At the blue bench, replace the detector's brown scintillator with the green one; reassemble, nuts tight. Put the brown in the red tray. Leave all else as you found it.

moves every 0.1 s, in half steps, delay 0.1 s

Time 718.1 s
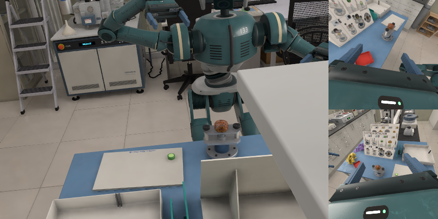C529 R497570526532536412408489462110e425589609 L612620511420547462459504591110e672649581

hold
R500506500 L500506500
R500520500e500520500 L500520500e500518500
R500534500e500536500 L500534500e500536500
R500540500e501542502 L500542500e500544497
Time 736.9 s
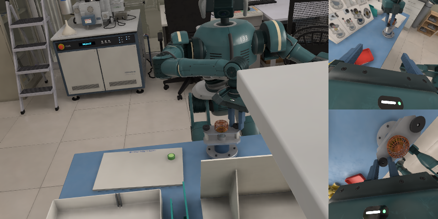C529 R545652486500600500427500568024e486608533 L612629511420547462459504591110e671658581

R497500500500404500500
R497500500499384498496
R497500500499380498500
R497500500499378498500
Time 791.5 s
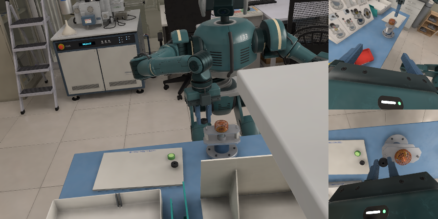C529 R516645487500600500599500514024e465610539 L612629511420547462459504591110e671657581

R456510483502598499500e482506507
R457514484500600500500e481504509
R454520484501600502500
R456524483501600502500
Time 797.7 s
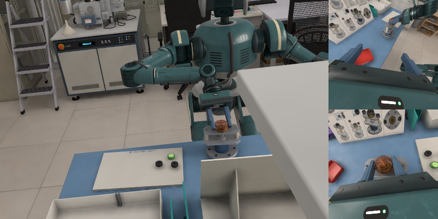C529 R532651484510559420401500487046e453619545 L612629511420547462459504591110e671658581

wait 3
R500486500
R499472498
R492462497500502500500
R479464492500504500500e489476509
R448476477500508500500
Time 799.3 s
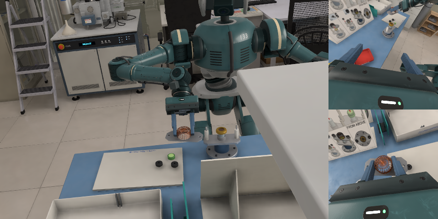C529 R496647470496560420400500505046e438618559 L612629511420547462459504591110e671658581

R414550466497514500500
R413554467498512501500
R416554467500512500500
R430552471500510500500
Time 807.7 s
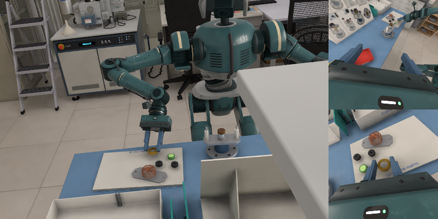C529 R468671486481559421403500524037e426625581 L612629511420547462459504591110e672658581

R500514500500500500511
hold
R500500500
hold
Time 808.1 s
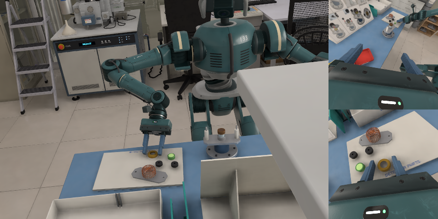C529 R468674486481559421403500524048e426626581 L612629511420547462459504591110e672658581

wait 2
R514468501500498500500
R532438504500496500500
R561428506500490500500
R583434507502486499492e515482460
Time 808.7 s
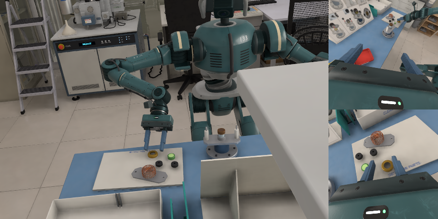C529 R471668486482559421403500522048e426625580 L612629511420547462459504591110e672658581

R594436508503484500500
R597434508501484502500
R599438510500482500500
R600444508500482500500
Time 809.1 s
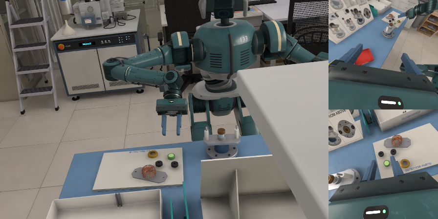C529 R490654488491559420401500512040e431622571 L612629511420547462459504591110e672658580

R606460509500482500500
R613478510500482500500e554486431
R610490510499482498500e557486437
R601494510499482498500
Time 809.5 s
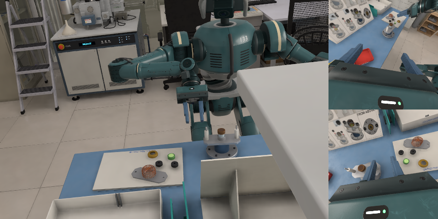C529 R512645490501559420400500499040e440619557 L612629511420547462459504591110e672658581

R582496508499486498500
R556498507500490500500
R528500502
R508500501
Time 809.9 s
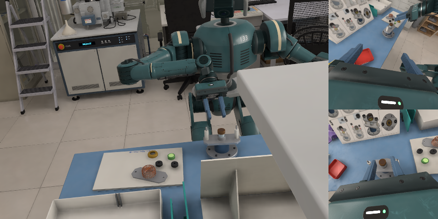C529 R530644491509559420401500488040e450617547 L612629511420547462459504591110e672658581

hold
hold
hold
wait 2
R502518485
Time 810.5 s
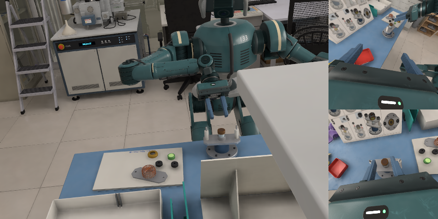C529 R531644492510559420401500488040e451617547 L612629511420547462459504591110e672658581

R506534471
R506542468499498498500
R505538475
R501530486
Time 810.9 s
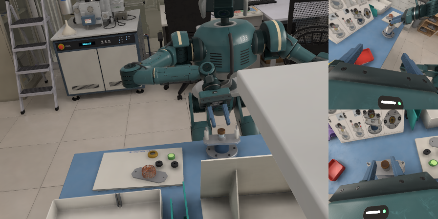C529 R532651486511558420401501487040e452621546 L612629511420547462459504591110e672658581

R502522496
R500512500
hold
hold
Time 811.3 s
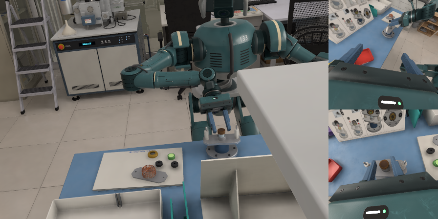C529 R532654485511558419401501487040e452624546 L612629511420547462459504591110e672658581

R500500500500500500483
hold
hold
hold
hold
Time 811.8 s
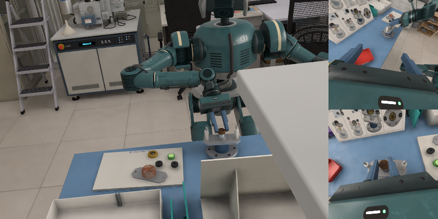C529 R532654485511558419401501487026e452624546 L612629511420547462459504591110e672658581

R500500500500500500496
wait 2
R500484500e502484499
R503468500
R518452500501496502500
R538450498501492502500
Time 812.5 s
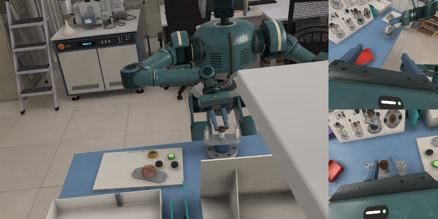C529 R532651485511558419401501487026e453621546 L612629511420547462459504591110e672658581

R570466498501484502500
R595488497501478502500
R608504499502476499500e568494465
R608512499502474499500
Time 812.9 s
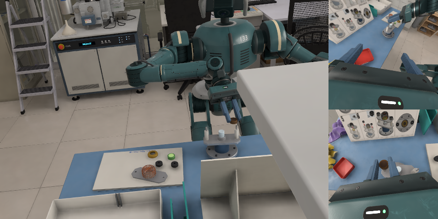C529 R545644485518559422403499477026e461618540 L612629511420547462459504591110e672658581

R605522499500474500500
R602534498502476499500
R602540498500476497500
R602540498499476498500e568522483
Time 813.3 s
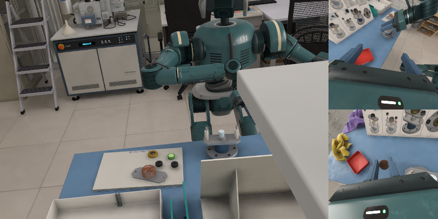C529 R568649484532560427408500460026e476619534 L612629511420547462459504591110e672658581

R602540498499476498500e570516486
R601538500499476498500
R595538499499478498500
R585534500497480497500
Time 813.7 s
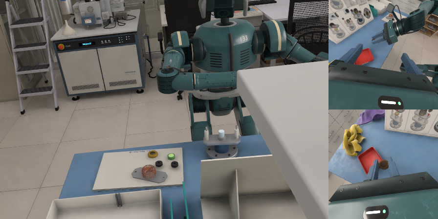C529 R589657484544560433417500445026e490624531 L612629511420547462459504591110e672658581

R567526500497484497500
R545518500499488498500
R523510499
hold
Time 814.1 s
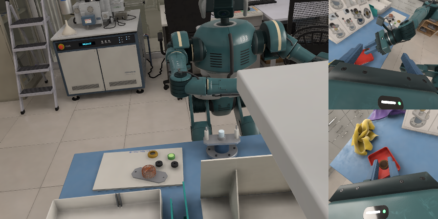C529 R604662484552559438424500435026e501628531 L612629511420547462459504591110e672658581

hold
hold
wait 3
R515518487
R530538474
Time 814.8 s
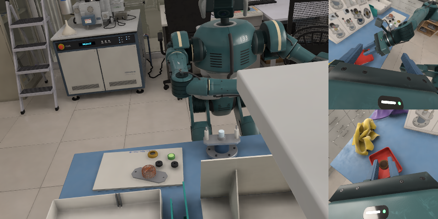C529 R605663483553559439424500435026e502628531 L612629511420547462459504591110e672658581

R528548478
R515544487
R506536495
R502524499500500500514e504506502
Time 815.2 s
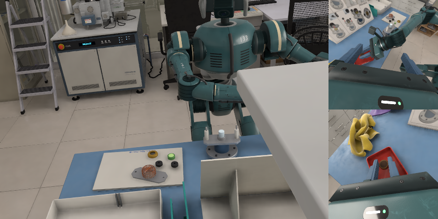C529 R610671479553559439424500435026e508633532 L612629511420547462459504591110e672658581

R500514500500500500509
hold
hold
hold
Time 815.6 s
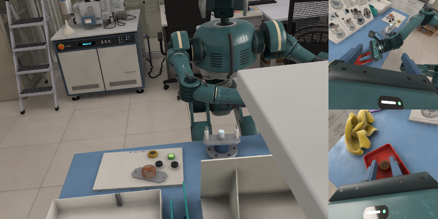C529 R610675479553559439424500435035e508634532 L612629511420547462459504591110e672658581

hold
R494466500
R482434500500502500500
R448428501501510502500
R418444503503516503505
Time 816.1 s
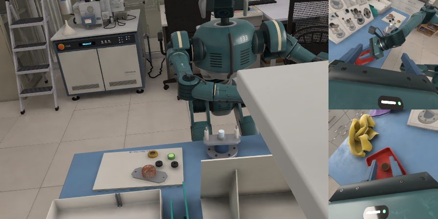C529 R608668479553558438424500435035e506631531 L612629511420547462459504591110e672658581

R401450502503520503500e421464497
R396454503501520502500
R394456503501520502500
R394456503504520502500
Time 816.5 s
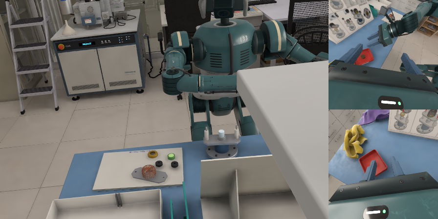C529 R589657480544560433416500445040e491624531 L612629511420547462459504591110e672658581

R392458501504520502500e427472516
R391464503501520502500e423474522
R389470504501522502500e425478526
R388478502501522502500e426486530
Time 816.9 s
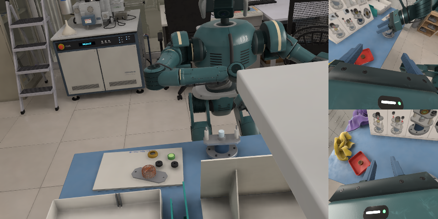C529 R567648481534561428409500458040e474619534 L612629511420547462459504591110e672658581

R385488502501522502500e427496535
R384496503501522502500e422500541
R384502503500522500500e426502546
R385502502498524501500e429504549
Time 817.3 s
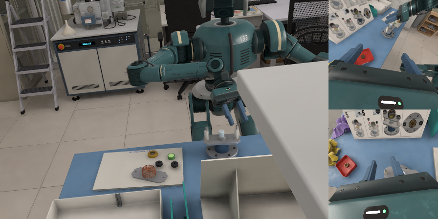C529 R543645482522562424404500473040e458617542 L612629511420547462459504591110e672658581

R385502502498522501500e433502554
R385500505498522501500
R385500505498522501500
R388510505498522501500
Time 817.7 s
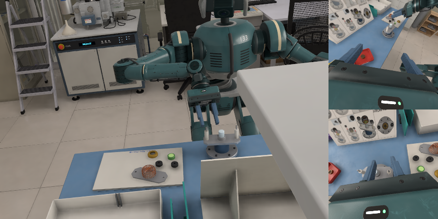C529 R519645482509561421401500488040e444618553 L612629511420547462459504591110e672658581

R399536503497520500500
R415562503497516500500
R426576503497514500500
R433572503498514501500e479518537
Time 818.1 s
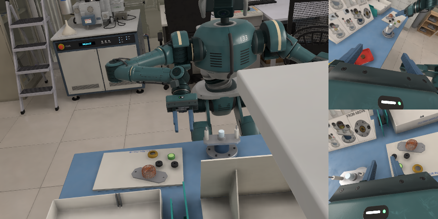C529 R497652483498559419400500502040e433622566 L612629511420547462459504591110e672658581

R449556502498510501500e484506527
R464538502500508500500e490508519
R480520501e495506510
hold
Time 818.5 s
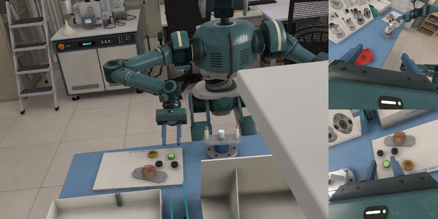C529 R486664484492558419400500510040e430625572 L612629511420547462459504591110e672658581

hold
hold
hold
hold
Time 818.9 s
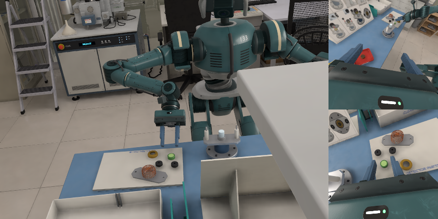C529 R485665484491559419401500511040e430625573 L612629511420547462459504591110e672658581

hold
R502522485499498498500
R503544473
R503548479
R502532490
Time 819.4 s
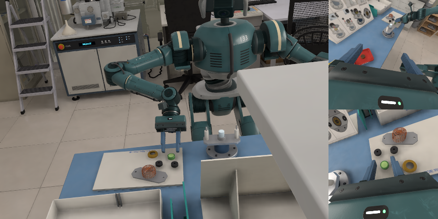C529 R486671481492558419400500510040e431626571 L612629511420547462459504591110e672658581

R500516497
R500506500
hold
R498500501500500500482
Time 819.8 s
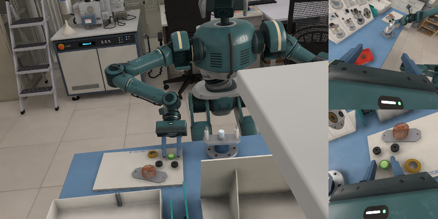C529 R486674480492558419400500510040e431628570 L612629511420547462459504591110e672658581

hold
R500500500
hold
hold
hold
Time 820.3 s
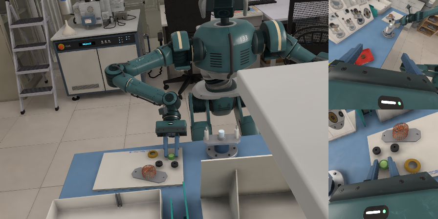C529 R486674480492558419400500510026e431628570 L612629511420547462459504591110e672658581

R513468502500498500500
R528434508500496500500
R549412513500492500500
R564412519500490500500e518470471
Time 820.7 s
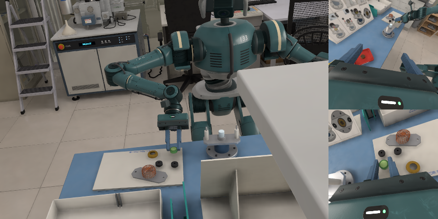C529 R490665481494558419400500508026e431626569 L612629511420547462459504591110e672658581

R572410519500490500500e522468462
R575416519500490500500e528468459
R588440522500486500500e536476453
R599468525500486500500e545484445
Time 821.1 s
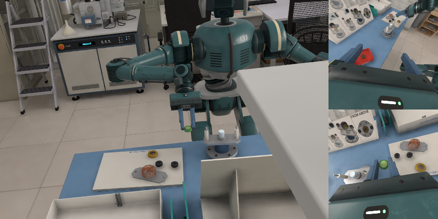C529 R505647485500558419400500500026e436620563 L612629511420547462459504591110e672658581

R604488528500486500500e557492440
R602498528500486500500e553492445
R579502521500488500500
R553506515500490500500
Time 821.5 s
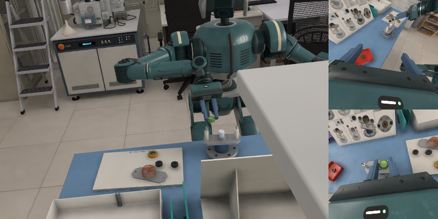C529 R526645491508558419401500490026e446618551 L612629511420547462459504591110e672658581

R527506506
hold
hold
hold
R500500500
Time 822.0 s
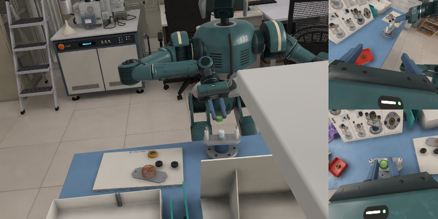C529 R531645492511558419401500487026e451618547 L612629511420547462459504591110e672658581

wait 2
R503512479
R504524459
R504532462
R503528479
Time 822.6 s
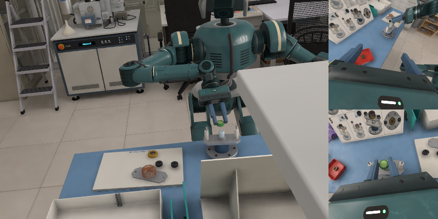C529 R532649487511558419401500487026e452619546 L612629511420547462459504591110e672658581

R500518494
hold
R500502500
hold
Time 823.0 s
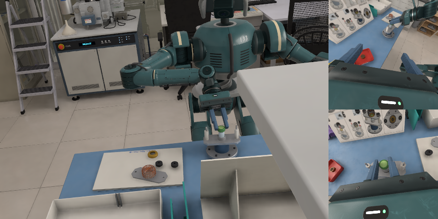C529 R532652485511558419401500487026e452622546 L612629511420547462459504591110e672658581

hold
R500502500
R500504500
R499508498
R499510498
R500512500
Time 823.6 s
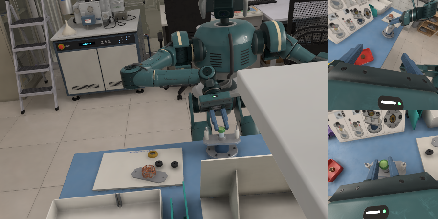C529 R532653485511558419401500487026e452622546 L612629511420547462459504591110e672658581

R500512500
hold
R500504500
hold
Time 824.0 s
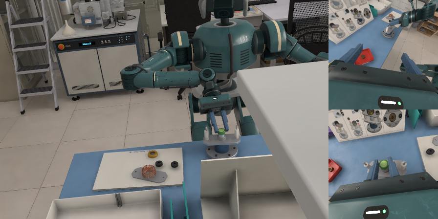C529 R532654485511558419401500487026e452623546 L612629511420547462459504591110e672658581

hold
hold
R501504502501500502514
R501504502501500502512
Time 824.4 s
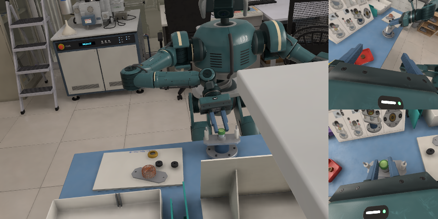C529 R532654485511558419401500487026e452623546 L612629511420547462459504591110e672658581

R500500500
hold
R497480500
R494448500500502500500e497468503
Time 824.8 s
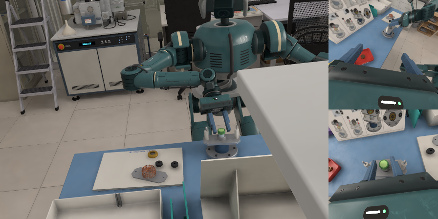C529 R532655485511558419401500487038e453623546 L612629511420547462459504591110e672658581

R467440502500506500500
R422464505502514499500
R389490507502518499513
R379500507503520500500
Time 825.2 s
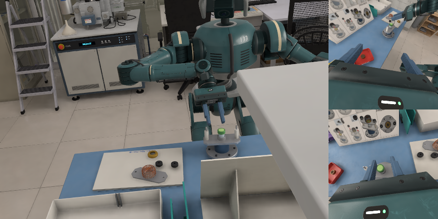C529 R524646486507558419400500492038e448618550 L613629511420547462459504591110e672658581

R383512509501520502500e437504571
R387528508501520502500e447504570
R392546510501520502500
R395556507500520500500
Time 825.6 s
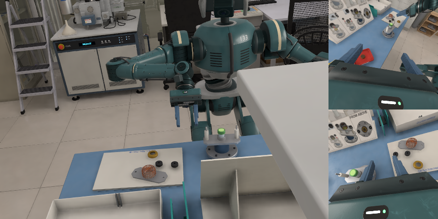C529 R500648487495559420400500506051e434619564 L612629511420547462459504591110e672658581

R400558507500518500500
R403558508500516500500
R419550507500514500500
R439538506500512500500
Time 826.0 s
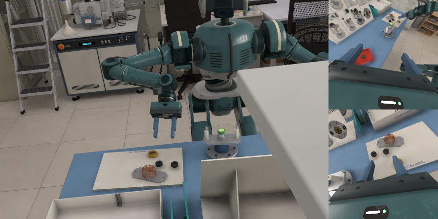C529 R478660489485559421402500519051e427623579 L612629511420547462459504591110e672658581

R463522503
hold
R497500500
hold
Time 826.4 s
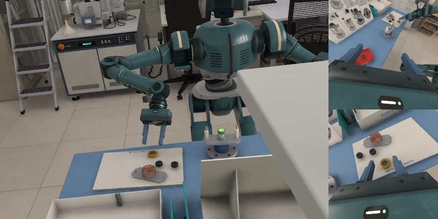C529 R469666490481559422403500524051e425624584 L612629511420547462459504591110e672658581

hold
hold
R500500500
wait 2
R497522487498502501500
R493540474
R494544478
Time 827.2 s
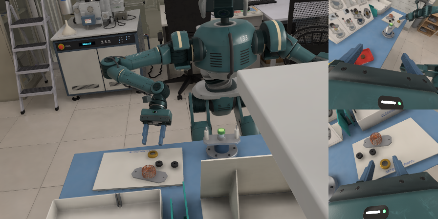C529 R469667489480559422403500524051e425624583 L612629511420547462459504591110e672658581

R498530491
R500516500
hold
hold
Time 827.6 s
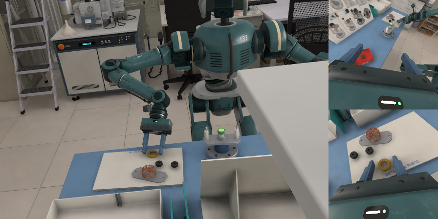C529 R468674486480559422403500525051e426626581 L612629511420547462459504591110e672658581

R498500501500500500482
hold
R500500500
hold
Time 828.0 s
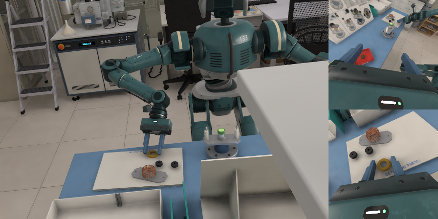C529 R468674486480559422403500524039e426626581 L612629511420547462459504591110e672658581

hold
hold
R517472501500498500500
R538444504500494500500
R566430506500488500500e510478472
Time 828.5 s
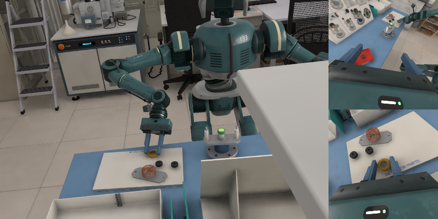C529 R469672486480559422403500524037e426626580 L612629511420547462459504591110e672658581

R586432507500484500500e518482460
R596434509500484500500e525486449
R599436510502484499500e528486444
R597436508500484500500e532480443
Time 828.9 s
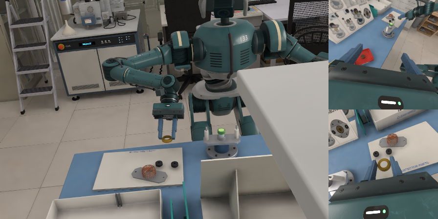C529 R486658488488559420401500515037e429623573 L612629511420547462459504591110e672658581

R599440510500482500500e541476440
R604456510500482500500e544480438
R610474510500482500500e556484433
R610490510500482500500
